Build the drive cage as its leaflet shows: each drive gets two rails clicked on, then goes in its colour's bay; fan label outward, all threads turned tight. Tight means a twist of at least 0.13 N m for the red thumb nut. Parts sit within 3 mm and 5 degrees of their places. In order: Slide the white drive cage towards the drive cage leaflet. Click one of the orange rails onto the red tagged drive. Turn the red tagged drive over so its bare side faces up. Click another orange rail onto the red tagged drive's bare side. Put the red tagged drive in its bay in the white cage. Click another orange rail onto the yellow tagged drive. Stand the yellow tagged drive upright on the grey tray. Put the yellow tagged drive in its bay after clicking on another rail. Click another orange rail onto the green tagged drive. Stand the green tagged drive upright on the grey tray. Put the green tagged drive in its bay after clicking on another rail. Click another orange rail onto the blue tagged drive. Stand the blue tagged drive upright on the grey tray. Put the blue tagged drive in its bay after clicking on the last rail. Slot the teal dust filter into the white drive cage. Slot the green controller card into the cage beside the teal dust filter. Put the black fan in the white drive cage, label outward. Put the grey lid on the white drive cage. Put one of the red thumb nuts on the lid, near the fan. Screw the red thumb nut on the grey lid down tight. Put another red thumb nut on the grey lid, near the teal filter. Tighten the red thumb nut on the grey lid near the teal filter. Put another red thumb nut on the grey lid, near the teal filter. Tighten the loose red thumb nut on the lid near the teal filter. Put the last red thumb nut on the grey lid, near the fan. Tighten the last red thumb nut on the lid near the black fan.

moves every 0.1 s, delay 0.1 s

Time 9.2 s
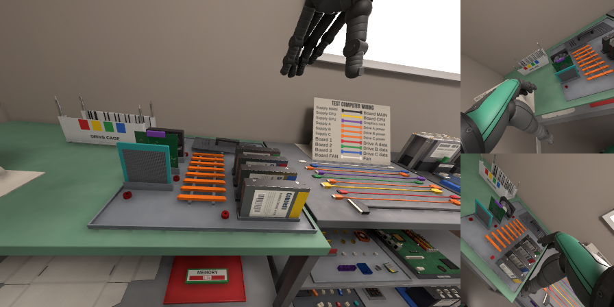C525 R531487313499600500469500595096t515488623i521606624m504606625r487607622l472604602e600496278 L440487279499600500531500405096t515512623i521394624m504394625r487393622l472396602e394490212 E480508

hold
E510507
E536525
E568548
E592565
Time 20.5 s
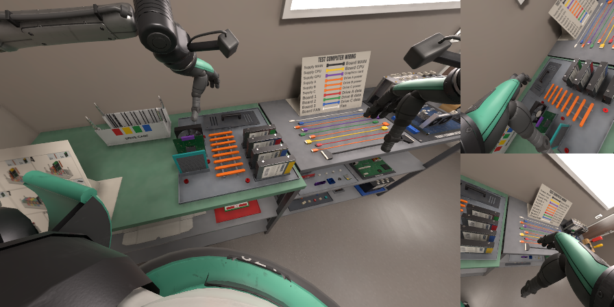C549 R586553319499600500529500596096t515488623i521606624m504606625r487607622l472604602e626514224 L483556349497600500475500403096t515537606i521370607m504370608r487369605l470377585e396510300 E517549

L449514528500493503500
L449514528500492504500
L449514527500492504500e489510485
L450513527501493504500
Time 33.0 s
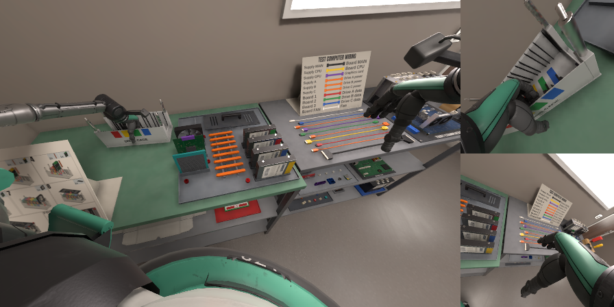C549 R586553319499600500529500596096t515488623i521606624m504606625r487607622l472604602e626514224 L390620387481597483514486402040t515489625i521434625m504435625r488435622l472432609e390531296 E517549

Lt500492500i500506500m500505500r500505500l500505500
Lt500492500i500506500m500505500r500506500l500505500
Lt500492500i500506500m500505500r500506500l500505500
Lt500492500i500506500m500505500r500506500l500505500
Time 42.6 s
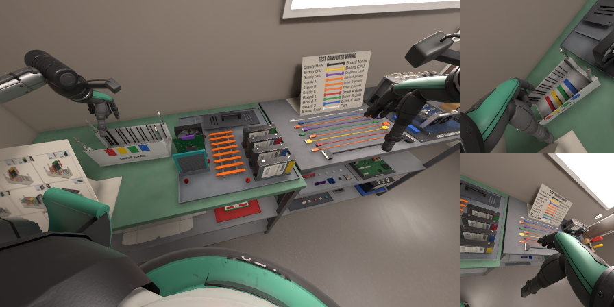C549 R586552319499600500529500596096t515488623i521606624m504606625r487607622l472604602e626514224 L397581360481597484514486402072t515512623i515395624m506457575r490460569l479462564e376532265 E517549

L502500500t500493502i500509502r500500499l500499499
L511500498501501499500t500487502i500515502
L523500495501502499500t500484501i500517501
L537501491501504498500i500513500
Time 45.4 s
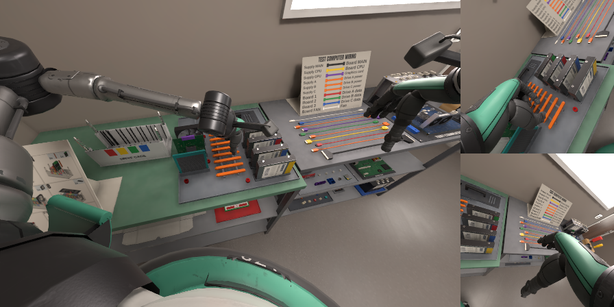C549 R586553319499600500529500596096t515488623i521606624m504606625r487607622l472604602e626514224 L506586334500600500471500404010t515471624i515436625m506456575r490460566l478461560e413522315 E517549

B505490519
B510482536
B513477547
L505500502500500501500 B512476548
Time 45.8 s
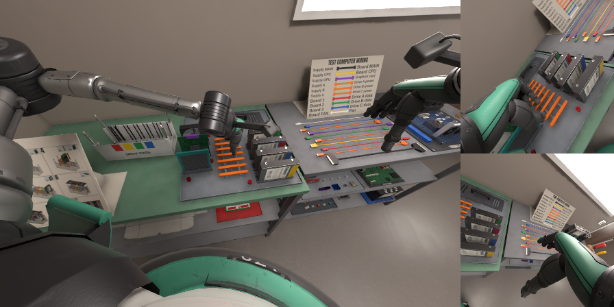C549 R586552320499600501529500596096t515488623i521606624m504606625r487607622l472604602e625514222 L506586334500600500471500404010t515471624i515436625m506456575r490460566l478461560e414522317 E516549

B510481538
B506490521
hold
B500499503
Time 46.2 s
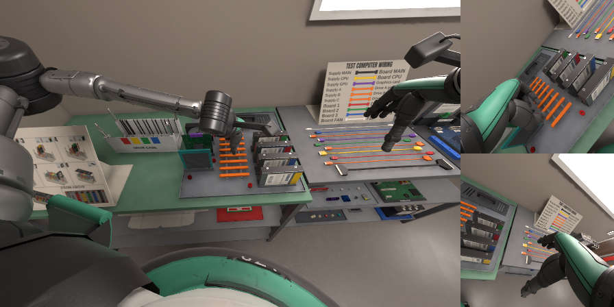C549 R586553319498600500529500596096t515488623i521606624m504606625r487607622l472604602e624514224 L505586334499600500471500404010t515471624i515436625m506456575r490460566l478461560e411522315 E517549

B500498503
B501497504
B502497506
B502496507
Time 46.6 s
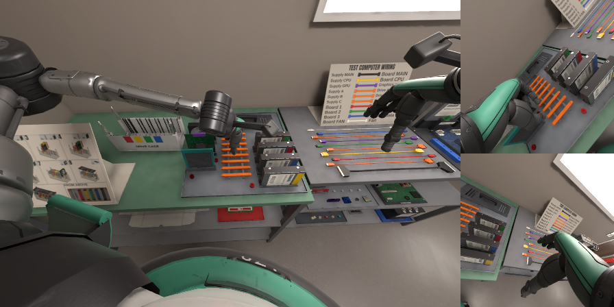C549 R586553319499600500529500596096t515488623i521606624m504606625r487607622l472604602e626514224 L506586334500600500471500404010t515471624i515436625m506456575r490460566l478461560e414522316 E517549

B502495509
B502495510
B503495511
B503494513
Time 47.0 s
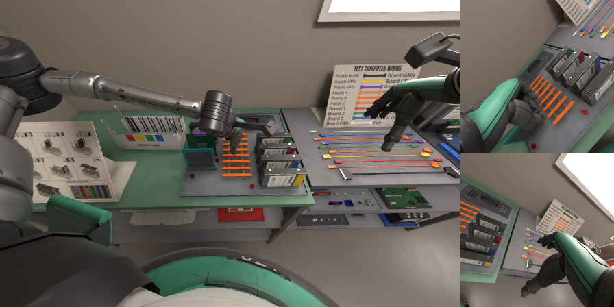C549 R586553319499600500529500596096t515488623i521606624m504606625r487607622l472604602e626514224 L506586334500600500471500404010t515471624i515436625m506456575r490460566l478461560e414522315 E517549

B504493514
B504493514
B504492515
B504492516
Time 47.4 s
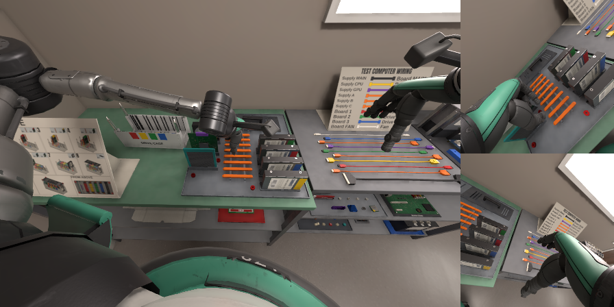C549 R586553319499600500529500596096t515488623i521606624m504606625r487607622l472604602e626514224 L506586334500600500471500404010t515471624i515436625m506456575r490460566l478461560e413522315 E517549

B504492517
B504491517
L500500500 B504491518
B505491518
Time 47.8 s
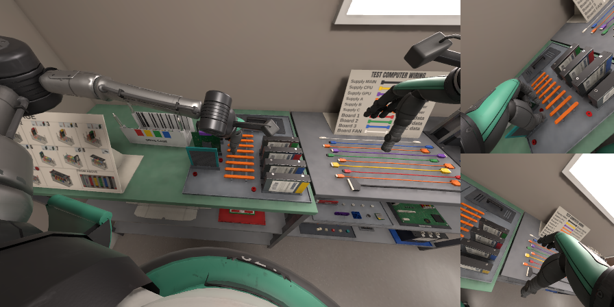C549 R586553319499600500529500596096t515488623i521606624m504606625r487607622l472604602e625514223 L506586334500600500471500404010t515471624i515436625m506456575r490460566l478461560e414522316 E517549

B505491518
B504491517
B504492517
B504492517
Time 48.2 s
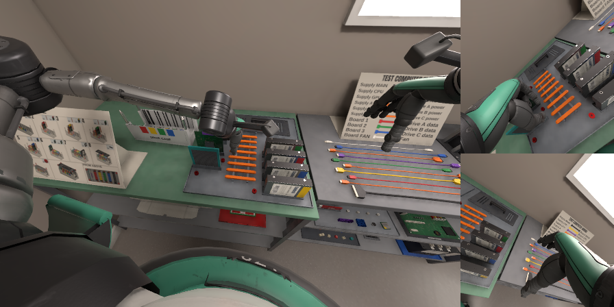C549 R586553319499600500529500596096t515488623i521606624m504606625r487607622l472604602e625514223 L506586334500600500471500404010t515471624i515436625m506456575r490460566l478461560e413522315 E517549

B504492516
B504492516
B504492515
B504493514
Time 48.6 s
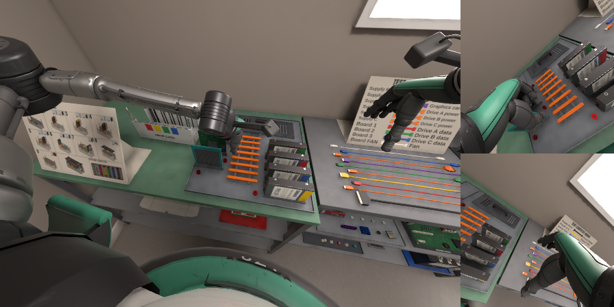C549 R586553319499600500529500596096t515488623i521606624m504606625r487607622l472604602e625514223 L506586334500600500471500404010t515471624i515436625m506456575r490460566l478461560e413522316 E517549

B504493513
B503494512
B502495511
B502495510
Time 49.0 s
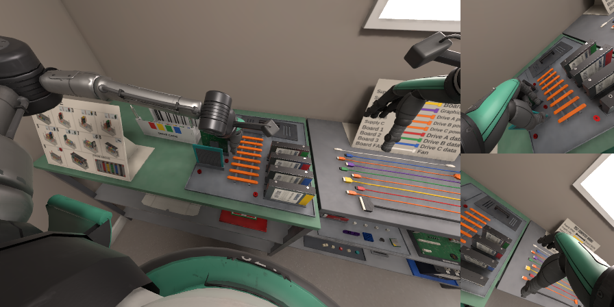C549 R586553319499600500529500596096t515488623i521606624m504606625r487607622l472604602e625514223 L506586334500600500471500404010t515471624i515436625m506456575r490460566l478461560e413522315 E517549

B502495508
B502497507
B502498505
B501498504
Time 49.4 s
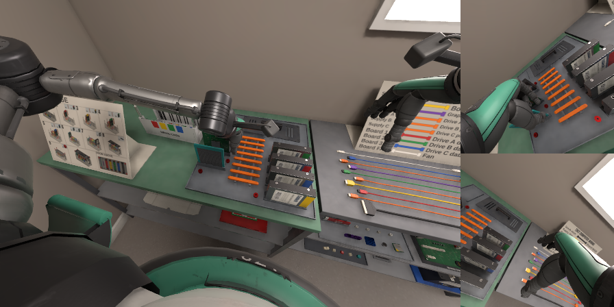C549 R586553319499600500529500596096t515488623i521606624m504606625r487607622l472604602e625514224 L506586334500600500471500404010t515471624i515436625m506456575r490460566l478461560e413522315 E517549

hold
hold
hold
hold
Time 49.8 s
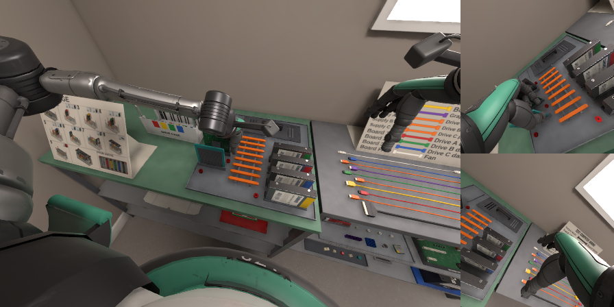C549 R586553319499600500529500596096t515488623i521606624m504606625r487607622l472604602e626514224 L506586334500600500471500404010t515471624i515436625m506456575r490460566l478461560e413522315 E517549

hold
hold
hold
hold
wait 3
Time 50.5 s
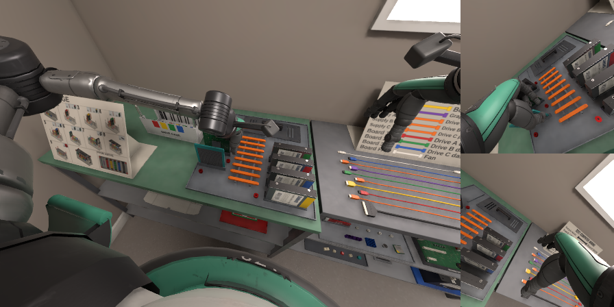C549 R586553319499600500529500596096t515488623i521606624m504606625r487607622l472604602e626514224 L506586334500600500471500404010t515471624i515436625m506456575r490460566l478461560e413522315 E517549

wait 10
Rr500498500
Ri501500500m501500500r500475500l501490505
Ri502500500m502500500r501445484l504460505
Rr502440459l507438484
Ri502500500r502461446l506447457
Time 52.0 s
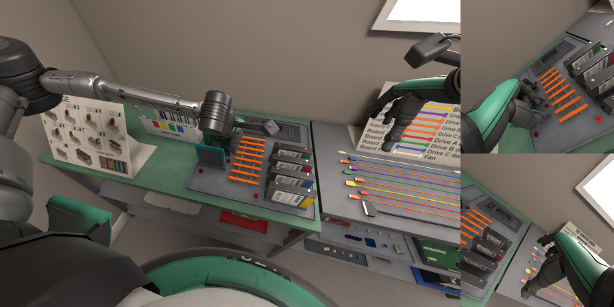C549 R586553319499600500529500596096t515488623i522605624m505606625r488579621l473591608e626514224 L506586334500600500471500404010t515471624i515436625m506456575r490460566l478461560e413522315 E517549

Rr502486464l503474456
Rr501498487l500497472
Rr500500498l500501492
Rr500501496l501501496
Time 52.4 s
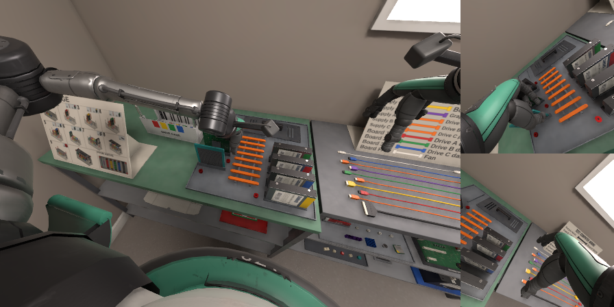C549 R586553319499600500529500596096t515488623i524605624m506606625r490540570l478538564e626514224 L506586334500600500471500404010t515471624i515436625m506456575r490460566l478461560e413522315 E517549

R498500500500500501500
R495502500499501504500r500500498
R490503500499501508500r500500499l500500499
R485504500498502512500
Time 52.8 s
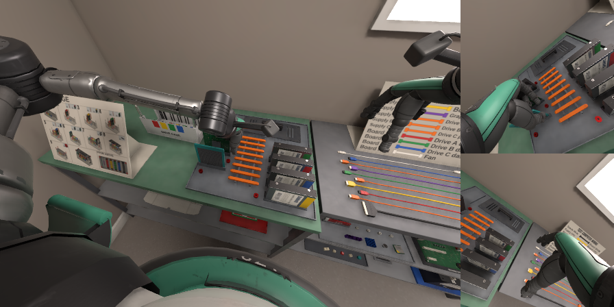C549 R584553319495600500530502595096t515488623i524605624m506606625r490540567l479539560e626514224 L506586334500600500471500404010t515471624i515436625m506456575r490460566l478461560e413522315 E517549

R480505499497503516500
R476505499497504520500
R472504499496506524500
R468501499494508528500
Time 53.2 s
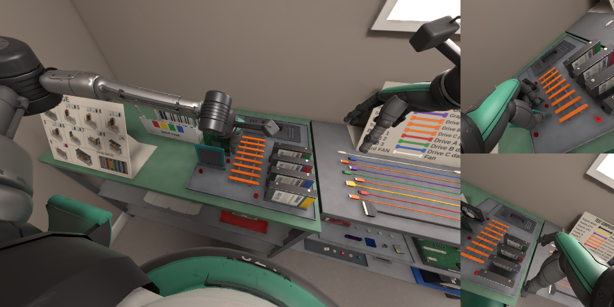C549 R576555319473596497532512594096t515488623i524605624m506606625r490540566l479539559e626515225 L506586334500600500471500404010t515471624i515436625m506456575r490460566l478461560e413522315 E517549

R465497499492509531500e501509504
R464492501490511534500e502513504
R465488503488514538500
R468482505486516541500
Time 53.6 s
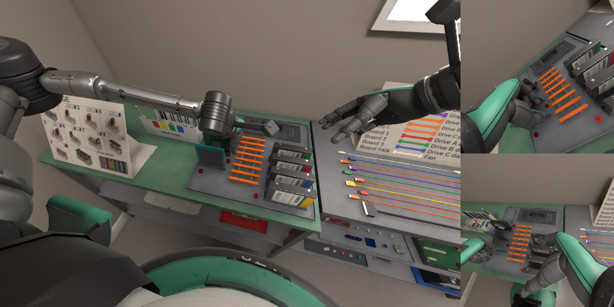C549 R557552320428569495533541585096t515488623i524605624m506606625r490540566l479539559e626519227 L506586334500600500471500404010t515471624i515436625m506456575r490460566l478461560e413522315 E517549

R472476508484518543500
R478472513480520546500
R487468518477521548500e500515502
R498468523474522549500e500518502
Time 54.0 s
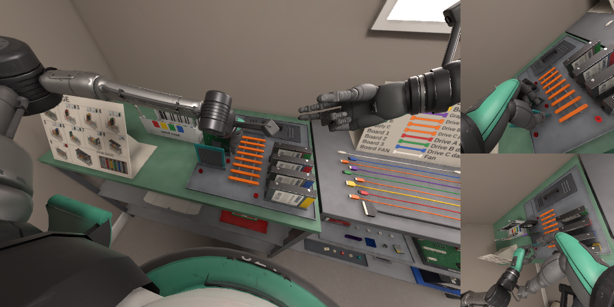C549 R545541324402518506517573566096t515488623i524605624m506606625r490540566l479539559e626523228 L506586334500600500471500404010t515471624i515436625m506456575r490460566l478461560e413522315 E517549

R509470527471523551500e500517500
R518473530469523552500e500515499
R525480531467522552500e499516501
R530489531465521553500
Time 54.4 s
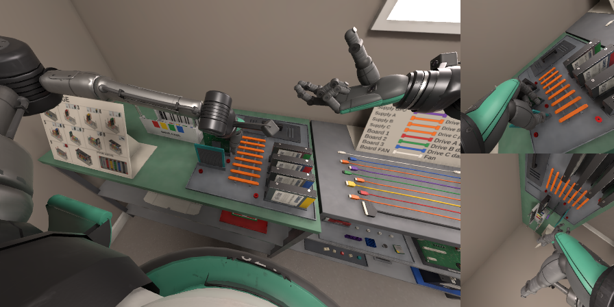C549 R551525338428452550461588528096t515488623i524605624m506606625r490540566l479539559e626530229 L506586334500600500471500404010t515471624i515436625m506456575r490460566l478461560e413522315 E517549

R536499531463520555500
R541512529462519555500
R542524525461518555500
R541535519461517555500
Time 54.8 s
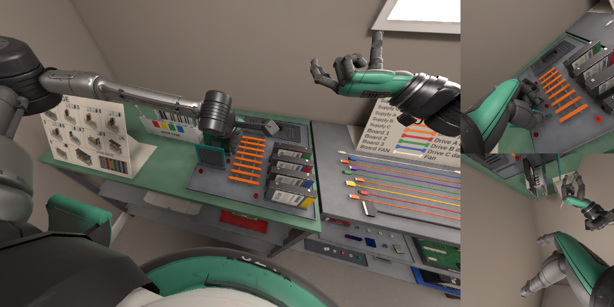C549 R570527353490458590409540509096t515488623i524605624m506606625r490540566l479539559e626536228 L506586334500600500471500404010t515471624i515436625m506456575r490460566l478461560e413522315 E517549

R537545513461517554500
R532552507461516553500
R525556500462516552500
R517557492463515550500
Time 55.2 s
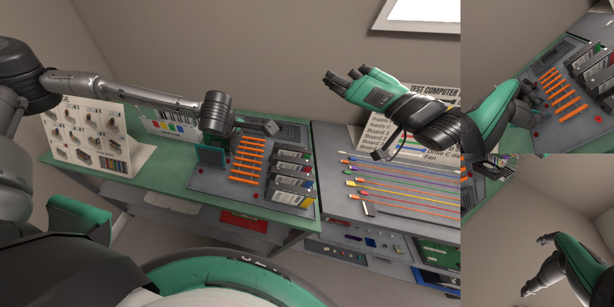C549 R586550358523523594409470530096t515488623i524605624m506606625r490540566l479539559e625543226 L506586334500600500471500404010t515471624i515436625m506456575r490460566l478461560e413522315 E517549

R510556486464514548500e497514492
R505551482465514545500e497514492
R502545480467514543500e497512492
R504536481471514540500e497509492
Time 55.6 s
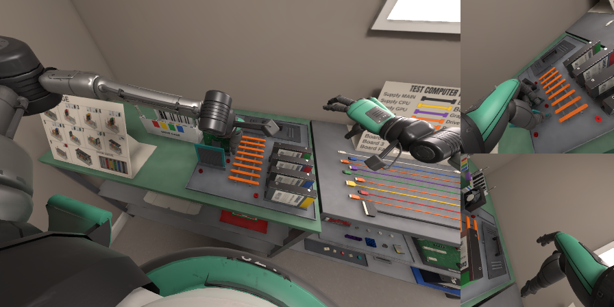C549 R589575350502577563454445569096t515488623i524605624m506606625r490540566l479539559e624549223 L506586334500600500471500404010t515471624i515436625m506456575r490460566l478461560e413522315 E517549

R507528482474514536500e498507492
R507522483476513533500e498506493
R506517485479512530500e498506494
R504512486481510527500e499503494
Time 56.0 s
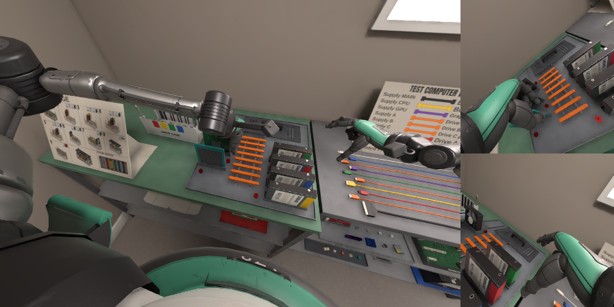C549 R590588341465587535498462593096t515488623i524605624m506606625r490540566l479539559e623553220 L506586334500600500471500404010t515471624i515436625m506456575r490460566l478461560e413522315 E517549

R503510487483509524500e499504495
R503506489486508521500e499503495
R502504491489506518500e499503496
R501502493491505514500e499502497
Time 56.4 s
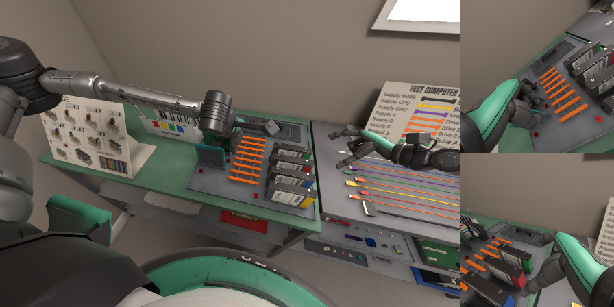C549 R591591335439576522520487597096t515488623i524605624m506606625r490540566l479539559e622554217 L506586334500600500471500404010t515471624i515436625m506456575r490460566l478461560e413522315 E517549

R501501495493504511500
R500500496495502508500
R500500498498501504500
hold
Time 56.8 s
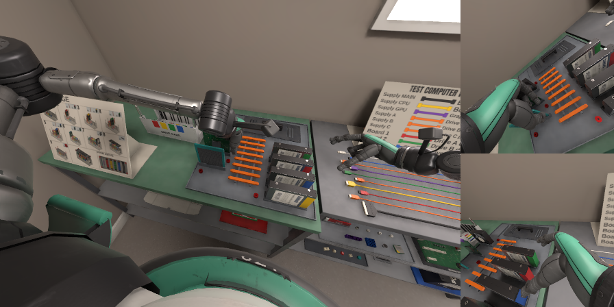C549 R590592333428567519526500597096t515488623i524605624m506606625r490540566l479539559e622555216 L506586334500600500471500404010t515471624i515436625m506456575r490460566l478461560e413522315 E517549

R500499500500500500500
hold
R500500499
Rt500503501i500494501m500497500
R500500500t500509501i500488501m500491500
Rt500512501i500486501m500488500
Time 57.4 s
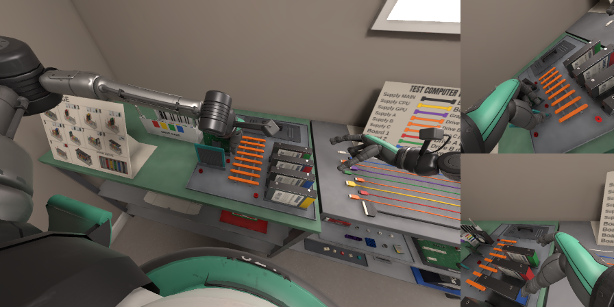C549 R591592333428567519526500597096t515489623i524602625m506605625r490540566l479539559e622555216 L506586334500600500471500404010t515471624i515436625m506456575r490460566l478461560e413522315 E517549

Rt500512500i500488500m500488500
Rt500511500i500489500m500488500
Rt500512500i500489500m500488500
Rt500514500i500489500m500488500
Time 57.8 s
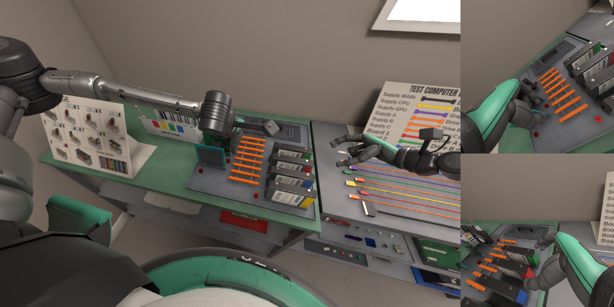C549 R591592333428567519526500597068t515504624i524585626m506589625r490540566l479539559e622555216 L506586334500600500471500404010t515471624i515436625m506456575r490460566l478461560e413522315 E517549

Rt500512500i500489500m500488500
Rt500510500i500495500m500490500
Rt500503500i500496500m500495500
Rt500502500m501497500
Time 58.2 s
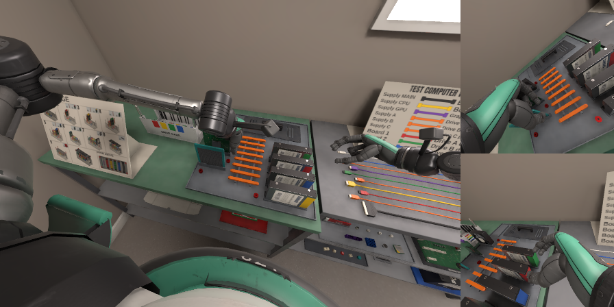C549 R590592333428567519526500597041t515518624i524574626m506575625r490540566l479539559e622555216 L506586334500600500471500404010t515471624i515436625m506456575r490460566l478461560e413522315 E517549

Ri500497500
Rt500509499i499495499m500495499r500500498l500500499
Rt500502500i500499500m500499500r500500499l500500501
Ri500502500r500500501
Rr500500501l500500501
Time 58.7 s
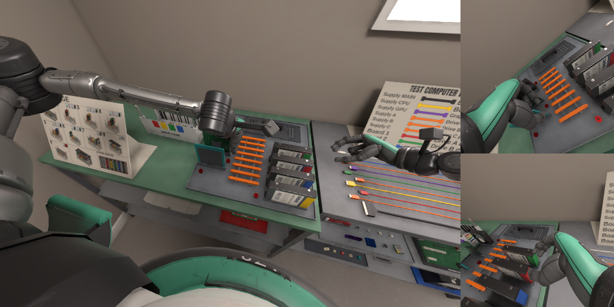C549 R590592333428567519526500597032t515524624i523570625m506571625r490540565l479539559e622555216 L506586334500600500471500404010t515471624i515436625m506456575r490460566l478461560e413522315 E517549

hold
hold
R497507500i500499500 L507505498500499500500
R494517501 L515512496
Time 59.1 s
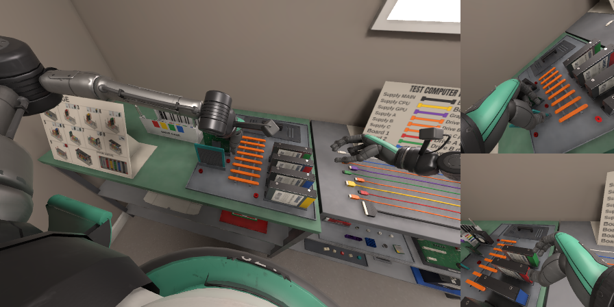C549 R590592333428567519526500597037t515521624i524573625m506572625r490540566l478539560e622555216 L506586334500600500471500404010t515471624i515436625m506456575r490460566l478461560e413522315 E517549

R491529503 L520524495500498500500
R489536504 L520536495
R490532502 L513544497500499500500e522520508
R493521501 L505547498e514521504
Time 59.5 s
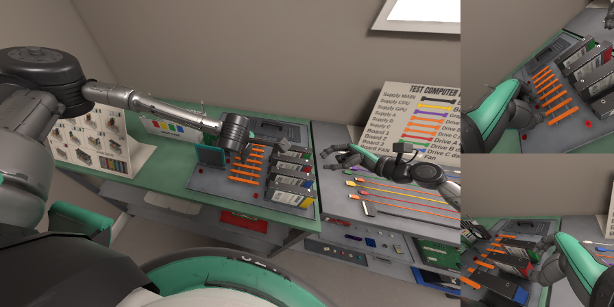C549 R586605334428567519526500597036t515521624i524572625m506572625r490540566l478539560e619561218 L514598332500600500473500404010t515471624i515436625m506456575r490460566l478461560e423527320 E517549

R496510500 L500548499e510522502
L498547499e508522501
L499536500
L500524500
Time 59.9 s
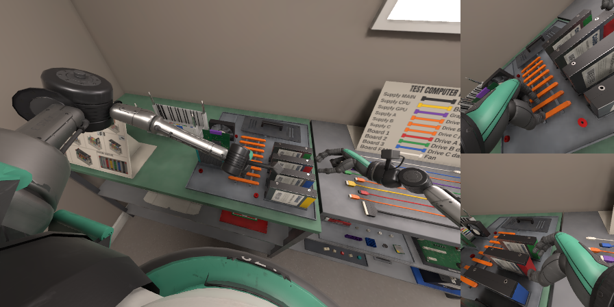C549 R585609334428567519526500597036t515521624i524572625m506572625r490540566l478539560e618564218 L515618332500600500474500404010t515471624i515436625m506456575r490460566l478461560e429536321 E517549

L499513500
hold
hold
hold
hold
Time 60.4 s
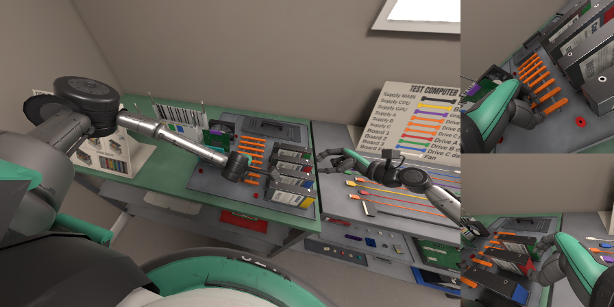C549 R585609335428567519526500597036t515521624i524572625m506572625r490540566l478539560e618564218 L515623332500600500474500404010t515471624i515436625m506456575r490460566l478461560e430540321 E517549

L501506496
L501513493
L500514495
L500511498
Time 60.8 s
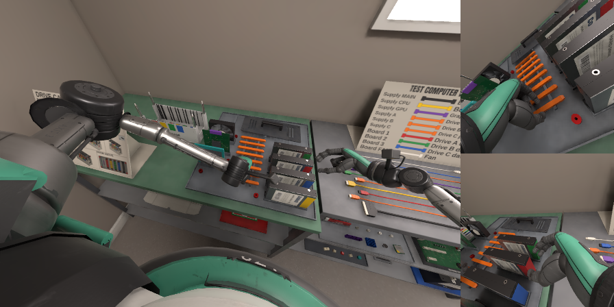C549 R585609335428567519526500597036t515521624i524572625m506572625r490540566l478539560e618564218 L515627330500600500474500404010t515471624i515436625m506456575r490460566l478461560e431542321 E517549

L500506499
L500502500t500497500i500501500
Lt500495500i501503500
L500500500500501500500
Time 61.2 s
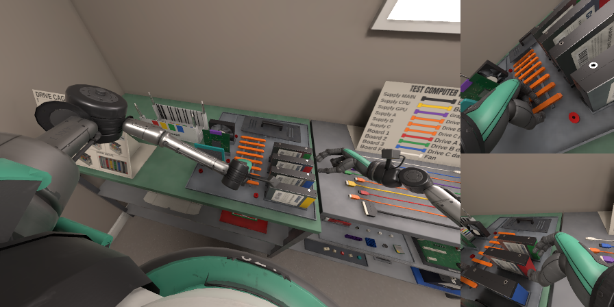C549 R585609335428567519526500597036t515521624i524572625m506572625r490540566l478539560e618564218 L515629330500600500474500404008t515469624i515437625m506456575r490460566l478461560e432544320 E517549

Lt499496500i500503500
L499499500500499500500t500496500i500503500
Lt500496500i500503500
L500498500t500499500i499500500
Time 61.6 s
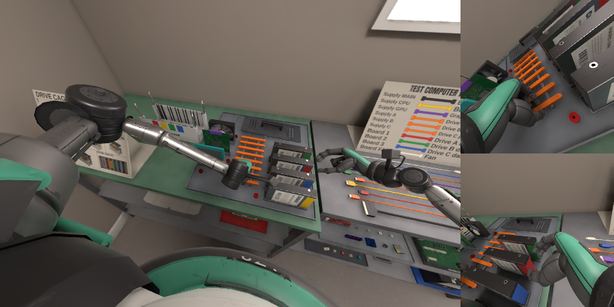C549 R585609335428567519526500597036t515521624i524572625m506572625r490540566l478539560e618564218 L515629330500600500474500403002t515465625i516440625m506456574r490460566l478461560e431544320 E517549

L500492500t500496498i500504498m500500499r500500499l501500499e501494501
L500483500t501492497i502508497m500500497r500500497l501500497e499488502
L500473500t501489496i502511496e495483502
L499465500m500500497r500500497l501500497
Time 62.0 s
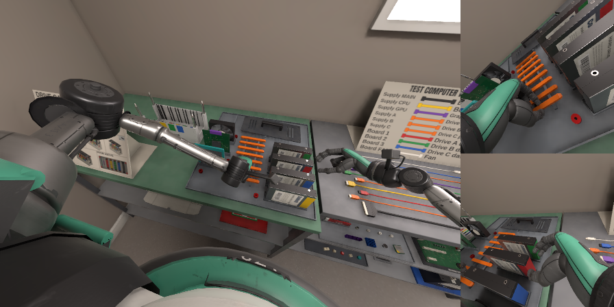C549 R585609335428567519526500597036t515521624i524572625m506572625r490540566l478539560e618564218 L515624330500600500474500403000t515464624i516441625m506456573r490460565l479461558e431541321 E517549

L498456501i501509497m500500497r500500497l501500497
L498451501m500500497
L503451503t501491497m500500497r500500497l500500498e495474500
L511456506m500500497r500499497l500500498
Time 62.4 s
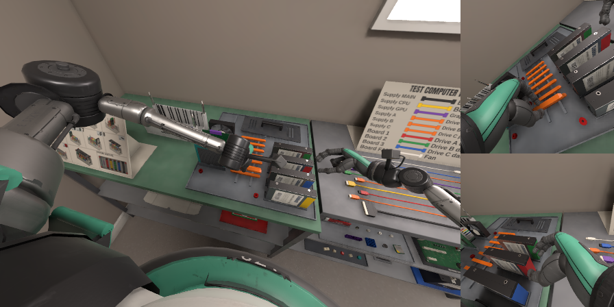C549 R585609335428567519526500597036t515521624i524572625m506572625r490540566l478539560e618564218 L514605330500600500474500403000t515463624i516441625m507456569r490460561l479461555e426533321 E517549

R500500500 L526471511
L540487517m500500497r500499497l500499498
L546497519
L547502519m500500497r500499498e546503505
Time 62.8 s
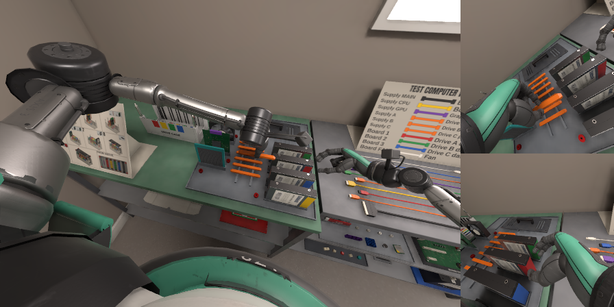C549 R585609335428567519526500597036t515521624i524572625m506572625r490540566l478539560e618564218 L527594336500600500474500403000t515463624i516441625m507456566r490459558l479460553e434527323 E517549

L547504519m500500497l500499499e546503502
L547504518e546505499
L547509512m500499499r500499499l500499499e546510496
L545513506e545512493
